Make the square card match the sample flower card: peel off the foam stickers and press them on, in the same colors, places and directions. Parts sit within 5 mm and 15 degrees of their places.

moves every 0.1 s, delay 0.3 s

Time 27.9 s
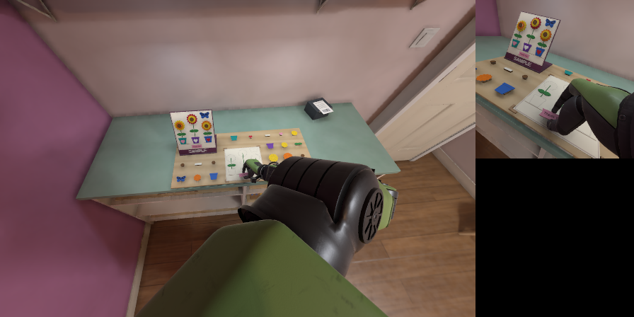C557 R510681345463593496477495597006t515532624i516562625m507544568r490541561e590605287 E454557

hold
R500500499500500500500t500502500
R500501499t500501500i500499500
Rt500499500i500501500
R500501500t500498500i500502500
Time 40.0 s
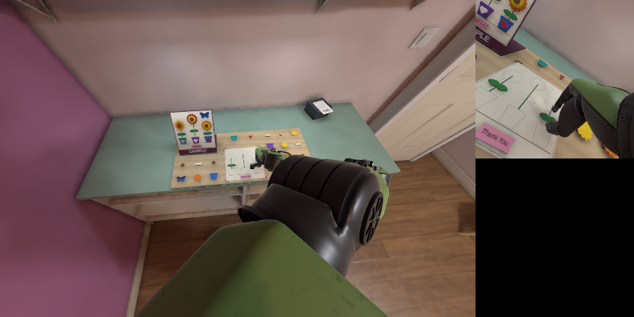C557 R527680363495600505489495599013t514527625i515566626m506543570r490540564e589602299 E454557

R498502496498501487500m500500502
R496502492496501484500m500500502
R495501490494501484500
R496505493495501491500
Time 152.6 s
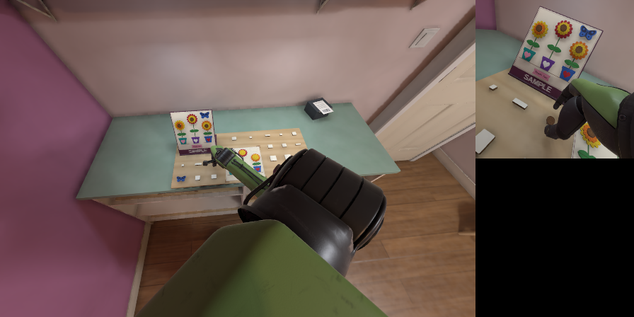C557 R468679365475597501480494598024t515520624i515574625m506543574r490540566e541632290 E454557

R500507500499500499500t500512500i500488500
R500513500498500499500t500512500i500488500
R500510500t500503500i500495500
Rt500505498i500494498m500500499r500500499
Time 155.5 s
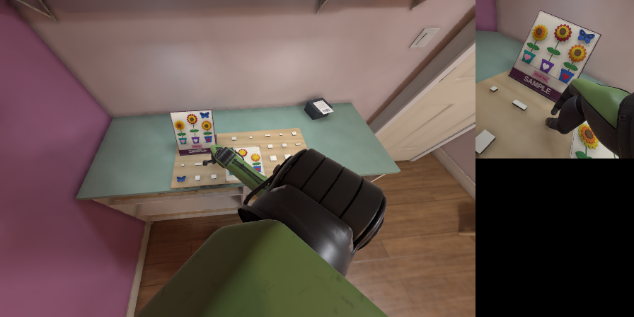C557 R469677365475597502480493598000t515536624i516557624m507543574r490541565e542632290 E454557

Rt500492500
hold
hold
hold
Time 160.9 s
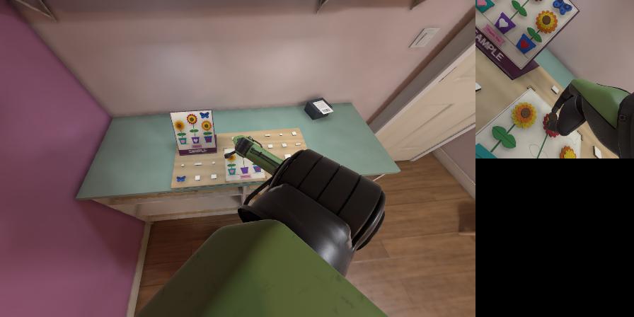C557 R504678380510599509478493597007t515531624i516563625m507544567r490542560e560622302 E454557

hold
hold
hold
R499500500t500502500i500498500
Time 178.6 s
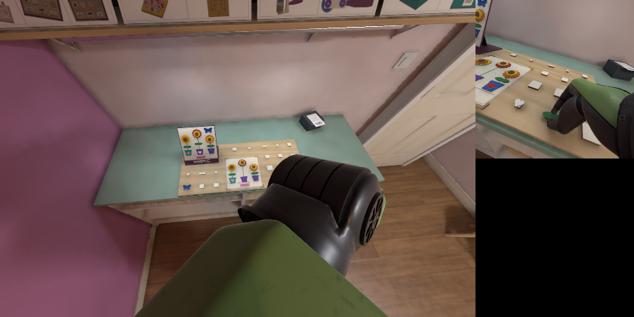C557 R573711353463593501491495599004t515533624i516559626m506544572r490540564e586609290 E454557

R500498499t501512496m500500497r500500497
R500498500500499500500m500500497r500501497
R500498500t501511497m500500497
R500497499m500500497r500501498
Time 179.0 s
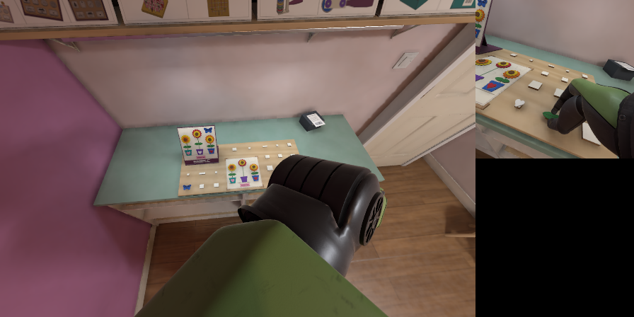C557 R573711353463593501491495599003t515534624i516560626m506544569r490540561e586609290 E454557

R500497499
R500497499500499501500i502487496m500500497r500501498
R500496499t501504499i501496499m500500499
R500494500499498501500t500502499i501496498r500501500
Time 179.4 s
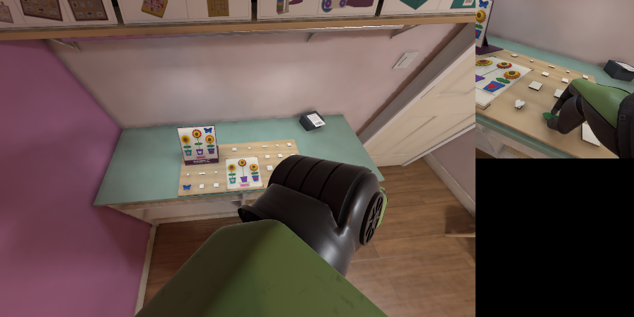C557 R573710353462593500490495599002t515534624i516557625m507544565r490541558e586608290 E454557

R500490501499497501500t500499500i500499500m500500501
R500489500499497502500t500499500m500500502r500500502
R500492500m500500502
Rt500501500i500501500m500500502r500499502
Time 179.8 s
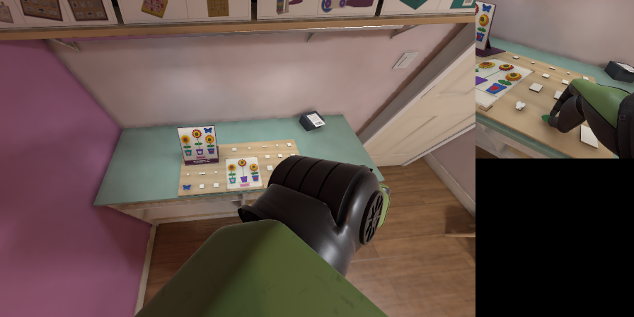C557 R573708353461592499488496599000t516538623i517552624m507544564r490542557e588606290 E454557

R500499500500499500500t500501500m500500502
Rr500499502
hold
Rt499496501i499505501m500500502r500500502
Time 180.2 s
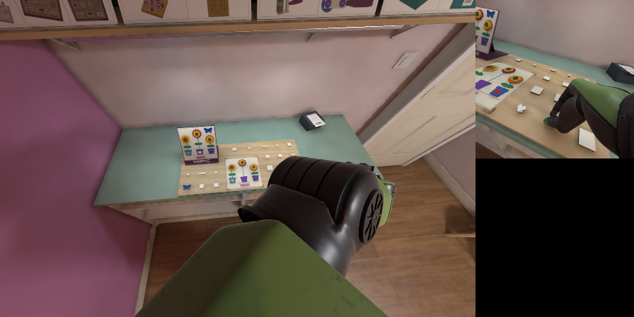C557 R573705353460592498486496599000t516538623i517552624m507544566r490542559e590604291 E454557

Rt499489501i498512501m500498504r500499504
Rt499485501i498517501m500500503r500499505
Rm500500502r500499504
Rm500500502
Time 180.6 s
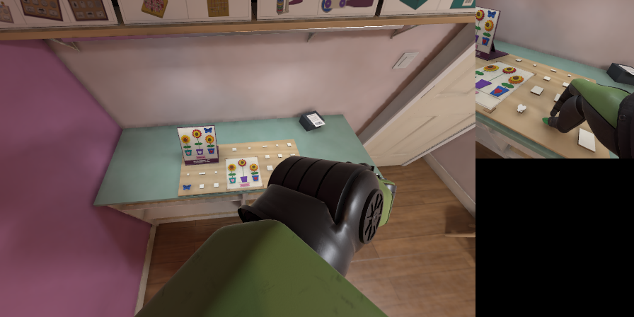C557 R573705353460592498485496599000t515536624i516556625m507544568r490541561e590603291 E454557

Rm499499503r500500501
Rm499500502
Rm500500502
hold
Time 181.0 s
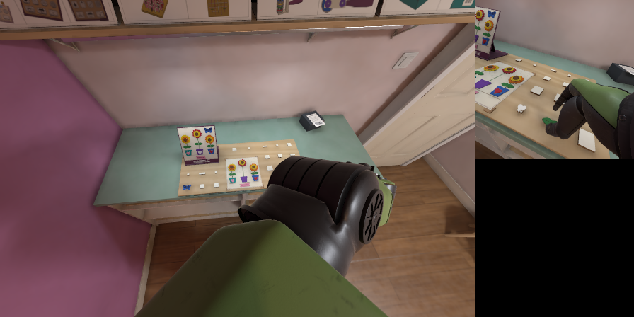C557 R573705353460592498485496599019t515523624i515571626m507543572r490540566e590603291 E454557

R500501500500500500500
R500504500500501499500
R499507500500502499500
hold
R500502500
hold
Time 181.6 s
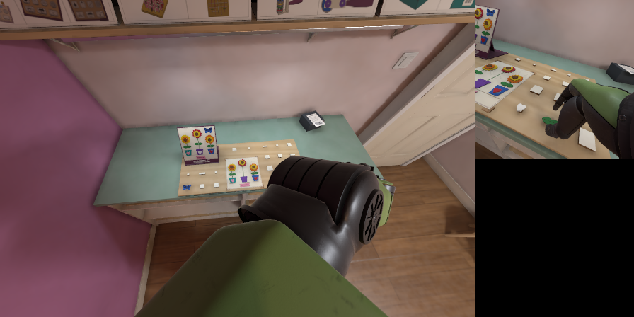C557 R573706353461592498486496599020t514522624i515571626m507543574r490540566e590604291 E454557

R500500500500500500500
R500501500t500504500i500495500
R500508500501502499500t501512500i501487500
R499514499501504498500t500512500i501487500
R499510499500503498500t500507500i500493500
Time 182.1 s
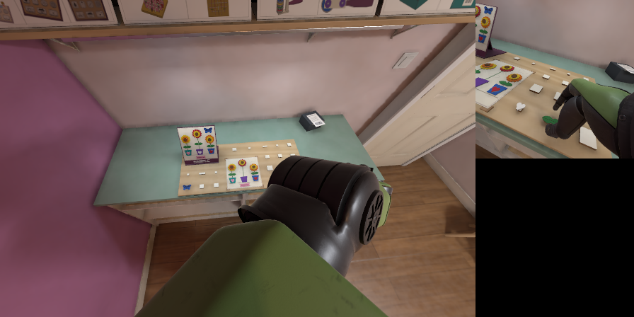C557 R573707353461592499487496599020t514523624i515571626m507543574r490540566e589605291 E454557

R500504500t500504500i500498500
Rt500504499i501492498m500500499
Rt500509496i502486495m500500497r500500497
Rt500512495i503484494
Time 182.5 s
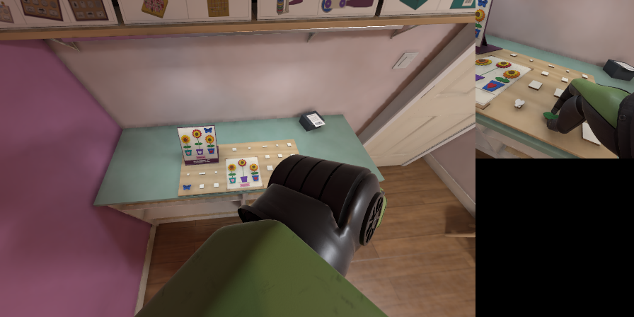C557 R573711353463593501491495599005t515533625i515561626m507543574r490540566e586609290 E454557

Rt500510496i502487495m500500497r500500497
Rt500513496i502486495m500500497r500500497
Rt500514496i502485495m500500497r500500497
R500500499i503484494m500500497r500500497
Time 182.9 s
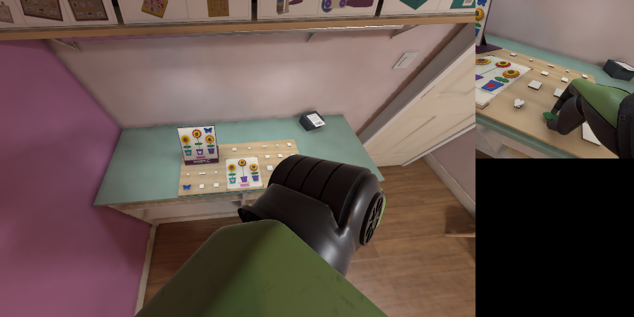C557 R573711353463593501491495599003t516533624i516558625m507543572r490540563e586609290 E454557

R500499500t500514496m500500497r500501497
Rm500500497
R500499500m500500497r500501498
R500498499
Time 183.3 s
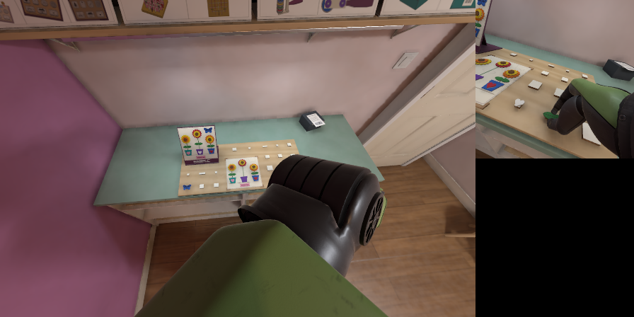C557 R573711353463593501491495599003t515534624i516559626m507543568r490540560e586609290 E454557

R500498500500499500500i502485494m500501498r500501498
R500498500
hold
R500499500500500501500t503515495m500501499r500501499
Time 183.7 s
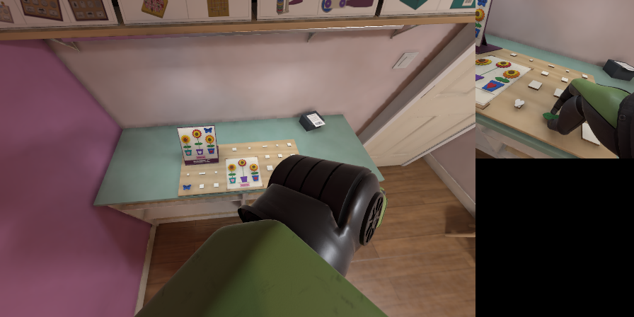C557 R573711353463593501490496599003t514533624i516558625m507544565r490541557e586608290 E454557

hold
R500498500
R500498500500499500500
R500496500500498500500
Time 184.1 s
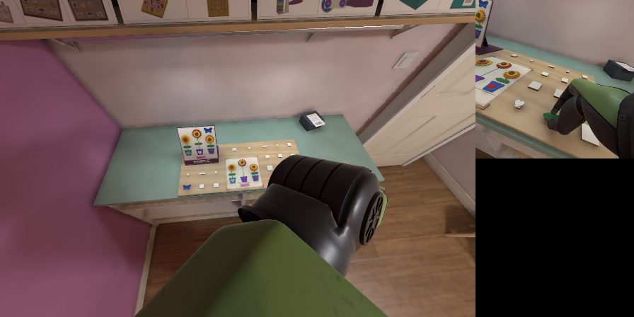C557 R573710353462593501490495599004t515533624i516558625m507545563r490543556e586608290 E454557

R500493500500498501500
R500490500499497502500
R500489500499497502500
R500493500
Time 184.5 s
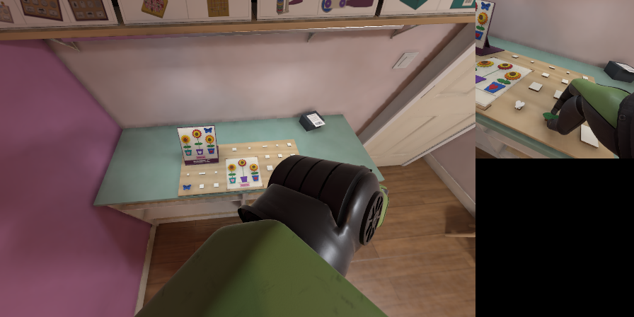C557 R573709353462593500488495599004t515533624i516558625m507545563r490543555e587607290 E454557

hold
hold
R493498501501498500500t501513496i502487496
R484496503501496500500t501510497i501490497
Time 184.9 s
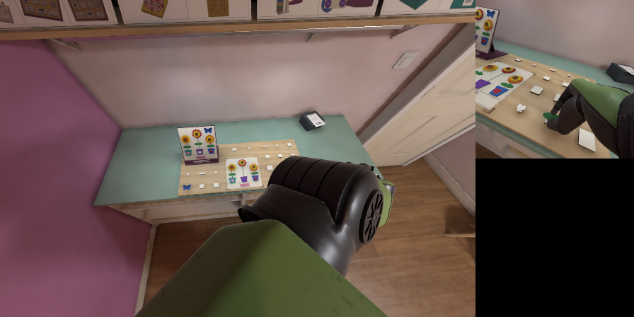C557 R573706353460592498485496599004t515533624i516558625m507545563r490543555e590604291 E454557

R475496505502496501500t501508498i501492498
R468496507503496501500t501507498i501493497
R458497509504496500500t501505499i501494498m500499501r500500501
R450498510504498499500i501495498r500499502
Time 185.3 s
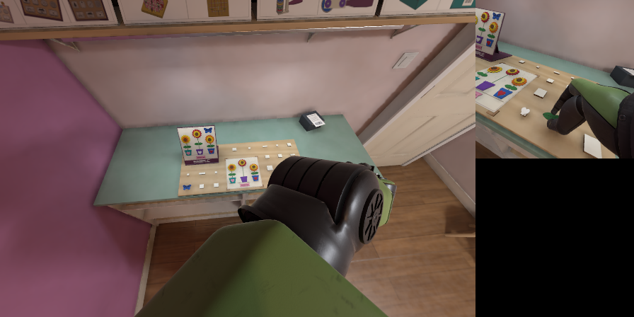C557 R568705354460592498482495598005t515533624i516558626m507545563r490543555e590603291 E454557

R447499510504500499500t501504499m500499502r500499503
R447500510504501499500i501496499m500500502
R447500510503502499500m500500503r500499502
R446500510502504498500t500504499
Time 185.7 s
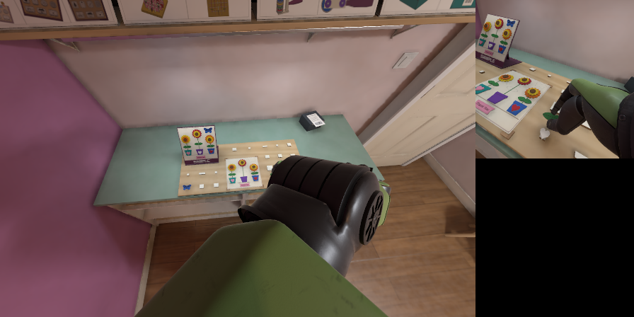C557 R550704358460592501478489597005t515532624i516559625m507545564r490542557e588606291 E454557

R447500510501506498500i500496499r500500502
R450502510499507497500m499499501
R459507508497507496500r500500501
R470511507496507496500
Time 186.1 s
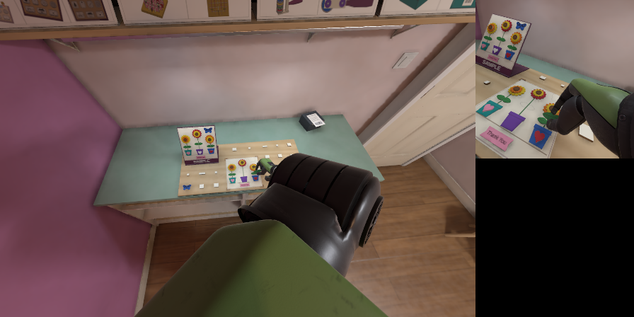C557 R527704363463593507482486597005t516532624i516559626m507544567r490541559e580614290 E454557

R482514504495507496500m500500501
R490513503495505496500r500500501
R496508501497503497500
hold
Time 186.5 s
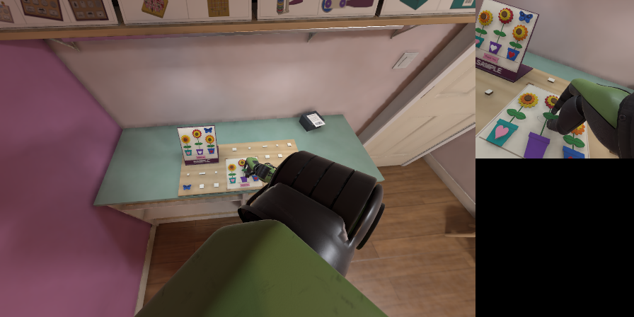C557 R511707366468595506492491599005t515532624i516559626m506543568r490541560e567623289 E454557

hold
hold
R500501500t500502500i500498500
Rt500501500i500499500
R499501500t500498500i500501500
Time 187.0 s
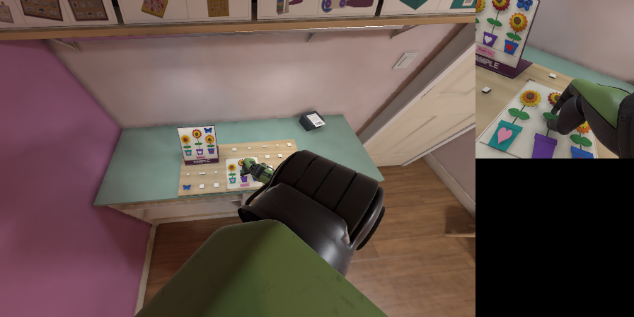C557 R509710367472596504496495600005t515532624i516559626m506544569r490542561e561626290 E454557

Rt500497500i500503500
Rt500495500i499504500
R500500500500500501500t500494500i499506499m500500501r500500501
R500495499501499501500t500494500m500500502r500499503
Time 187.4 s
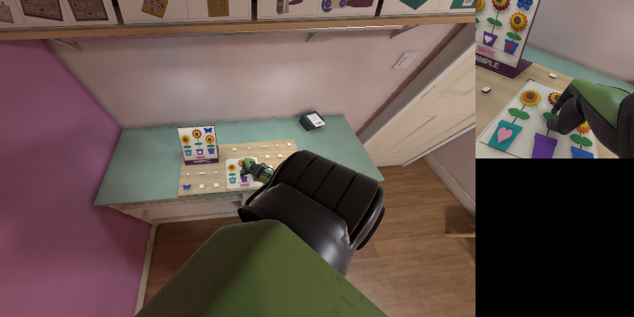C557 R509711367472596504496495600006t515531624i516561626m506544569r490542561e561626290 E454557

R501490497501498501500t500495500i500503500m500500502r500499503
R501492497t500501500m500500502r500499503
Rm500500502
R499499500m500500502
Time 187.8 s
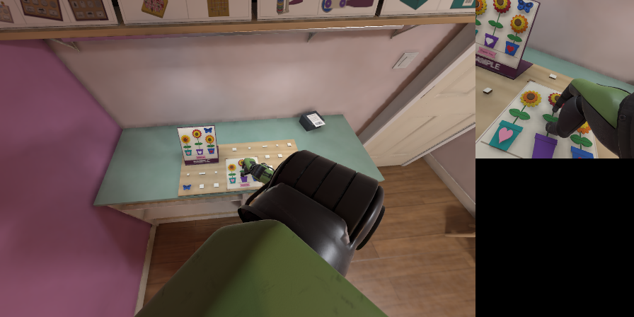C557 R509709366471596504495494600015t515525624i515566625m506544570r490541563e562626290 E454557

Rm500500502
R499500500500500499500m500500502
R500501497497501494500
R499502494495501489500
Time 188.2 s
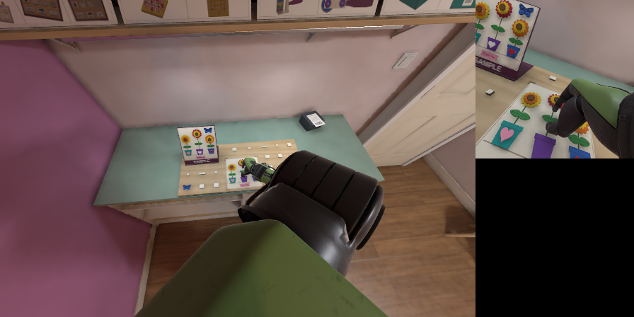C557 R509708366470595504494494600014t515527624i515567626m506543572r490540565e564625289 E454557

R497501492493501487500
R497501491493501487500
R499505494495501492500
R499510498497501497500
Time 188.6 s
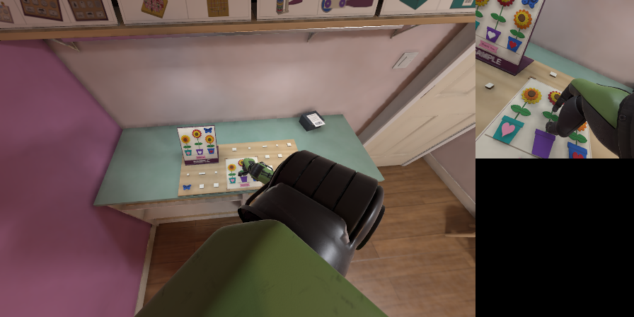C557 R509708364481598500495499600013t515527624i515567626m506543574r490540566e562626289 E454557

R500508499
Ri500501500
hold
hold
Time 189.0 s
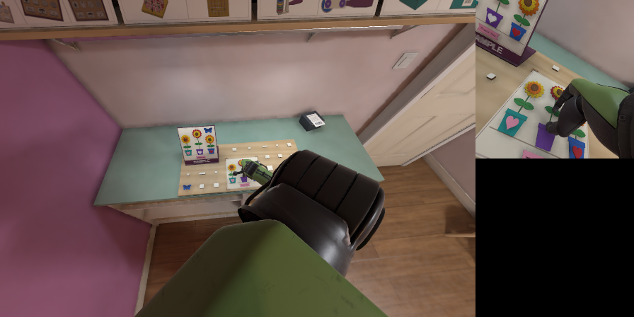C557 R509710363490599494497506600012t515527624i515565625m506543574r490540566e558627290 E454557

R500497498500499500500t500491500i500511500
R498488496501498500500t500488500i500518500
R487485495502496503500i500514500
R475488492503495506500i500504500
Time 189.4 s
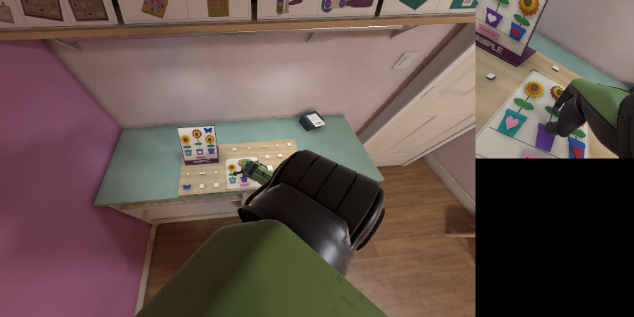C557 R509710362490599494496506600013t515527624i515566625m506543574r490540566e558627290 E454557

R464492489503494509500
R456495487503494510500
R452498486502495511500i500499500
R452499486501496511500
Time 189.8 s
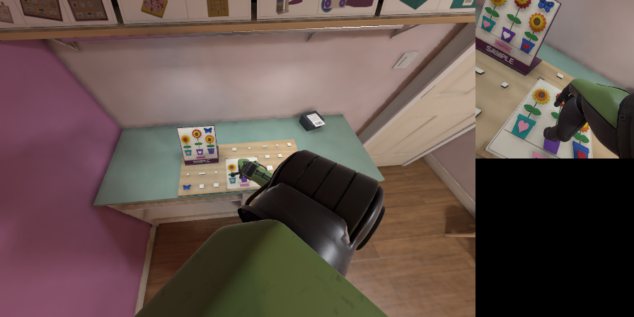C557 R502704360485599496490502599032t515515624i515580625m506543574r490540566e559627288 E454557

R453500486501496510500
R452500487501496510500
R452501486501497509500
R452501486501497509500
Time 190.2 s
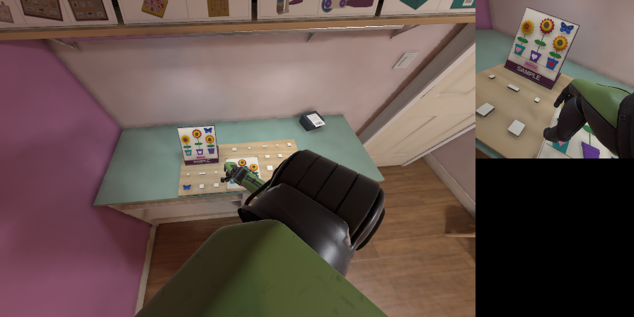C557 R481703354470595497483497598032t515515624i515579625m506543574r490540566e551631283 E454557

R452501486500497508500
R452501486500497507500
R451501487500497507500
R453502487500497506500
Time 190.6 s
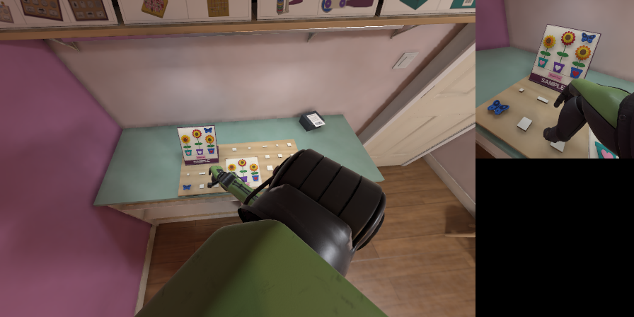C557 R460704349458590497479493597032t515515624i515579625m506543574r490540566e537635279 E454557

R458503488499497504500
R465506490499497502500
R474508493499497500500
R483508496498498499500
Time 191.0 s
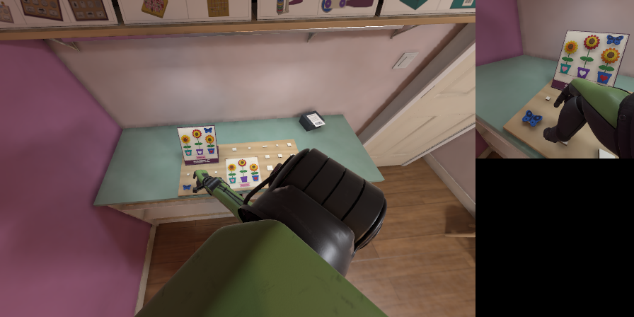C557 R440704343450586494475491596032t515515624i515579625m506543574r490540566e522635277 E454557

R491505498499499499500
R497501499
hold
hold
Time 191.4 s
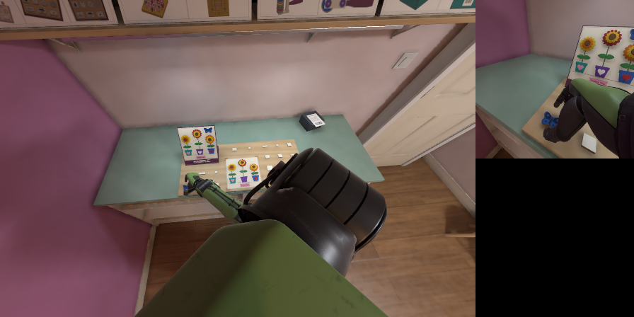C557 R430707340450586490471494596032t515515624i515579625m506543574r490540566e512634280 E454557

hold
hold
R500501501
hold
hold
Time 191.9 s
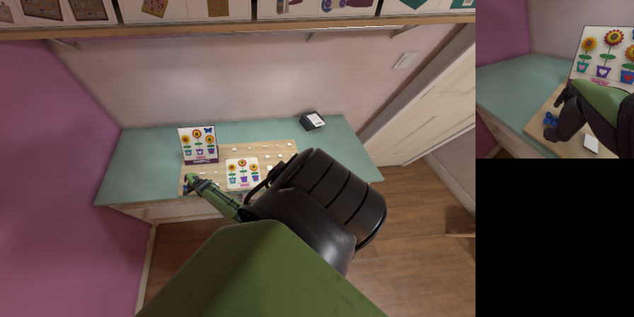C557 R429707340450586491471493595032t515515624i515579625m506543574r490540566e511634280 E454557

R500500500
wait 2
R500508500498500498500t500508500i500492500
R500514500497500497500t500512500i500488500
R499510501t500511500i500488500
Rt500501500i500498500
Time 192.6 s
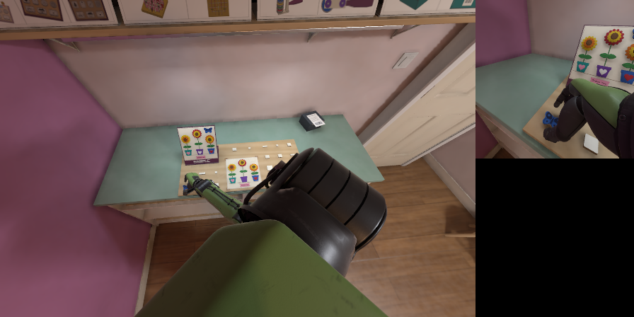C557 R429708340450586491471493595032t515515624i515579625m506543574r490540566e511634280 E454557

Rt499505499i500496499m500500498r500500499
Rt499510497i501490497m500500497r500500497
Rt500512497i502488497m500500497
Rt500513497i502488497m500500497r500500497
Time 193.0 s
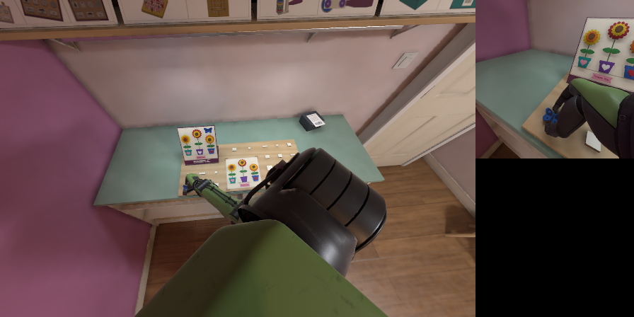C557 R429711341452587488471497596017t516524625i515569626m506543574r490540566e508633283 E454557

Rm500500497r500500497
R500500500t499512497m500500497
R500499500m500500497r500500497
hold
R500498500m500500497r500501497
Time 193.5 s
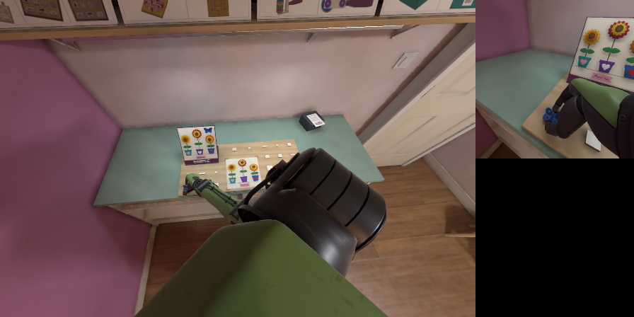C557 R429711341452587488471497596015t517526624i516567625m507544570r490540561e508633283 E454557

hold
R500497500m500500497
R500498499501500501500t501507499i501492499m500501498r500501499
R500495499t501503500i500496500r500502499
